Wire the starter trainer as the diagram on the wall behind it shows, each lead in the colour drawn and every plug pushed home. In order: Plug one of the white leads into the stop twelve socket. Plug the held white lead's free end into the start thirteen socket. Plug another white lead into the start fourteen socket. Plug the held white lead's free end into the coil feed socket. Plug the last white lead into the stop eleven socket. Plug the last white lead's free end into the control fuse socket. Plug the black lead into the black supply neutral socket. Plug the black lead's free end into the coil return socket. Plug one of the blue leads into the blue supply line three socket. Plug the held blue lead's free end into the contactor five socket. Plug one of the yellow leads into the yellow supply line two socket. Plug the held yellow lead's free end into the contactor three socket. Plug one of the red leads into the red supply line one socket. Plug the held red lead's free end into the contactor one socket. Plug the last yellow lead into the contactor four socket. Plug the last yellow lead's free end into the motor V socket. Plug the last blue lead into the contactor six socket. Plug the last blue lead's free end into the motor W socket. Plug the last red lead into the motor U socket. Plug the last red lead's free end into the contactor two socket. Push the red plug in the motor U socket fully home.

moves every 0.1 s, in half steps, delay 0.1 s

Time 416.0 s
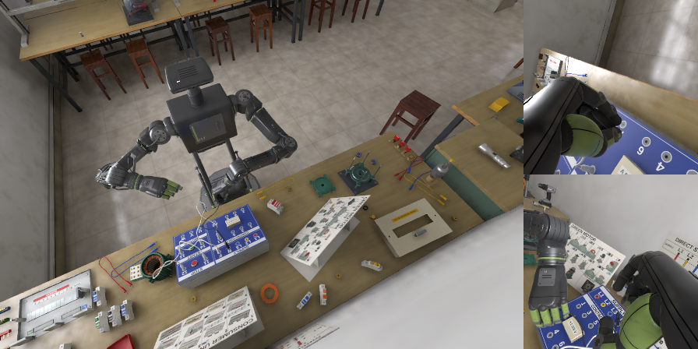C560 R409715359554584508582451470021t517522607i517572608m506544574r490540566l479539559e314735385 L445764372501592461599494489000t515455623i522440625m504451624r488450622l472448609e525738431

R596484489478488487500 L548464525480508514500t502485493i498511496
R597488491481490488500 L552466523478506510500t501487495i499510497
R595492492481490490500 L551468521477506507500
R595494492481490490500 L550468519474506505500t501488495i499509497
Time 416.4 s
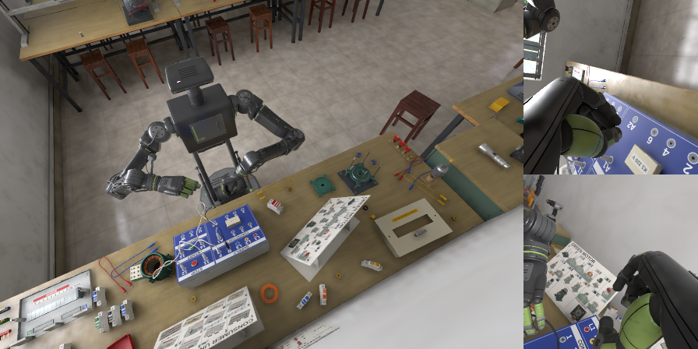C560 R429712356560580501579441485021t517522607i517572608m506544574r490540566l479539559e331740373 L455756376491585448599501484000t516455623i522439626m504451624r488450622l472448609e535739445

R589496492482492492500 L548472518475506503500
R558496495489496493500 L532482511485504499500
R521498499
hold
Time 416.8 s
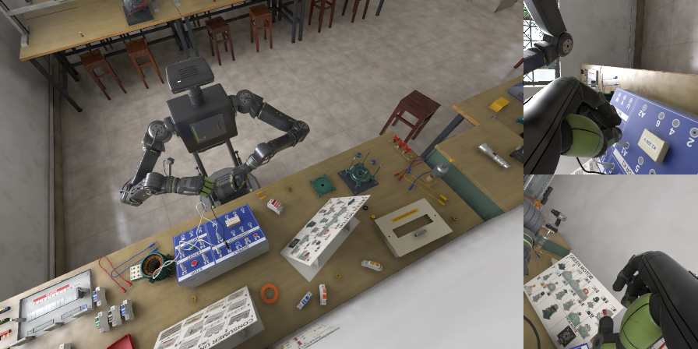C560 R445711355564577497577436495021t517522607i517572608m506544574r490540566l479539559e342742368 L463752379487576437598500480000t516455623i522439625m504451624r488450622l472448609e539739453

L496498500500500500500
hold
hold
hold
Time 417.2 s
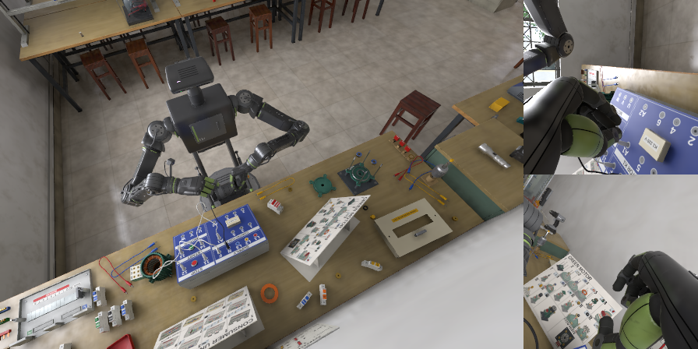C560 R444712354564576496576435495021t517522607i517572608m506544574r490540566l479539559e342742368 L463752378488576437598500480000t516455623i522439625m504451624r488450622l472448609e539739453

hold
R499502503501502502500
R494524507501512502500
R489546511501524504500
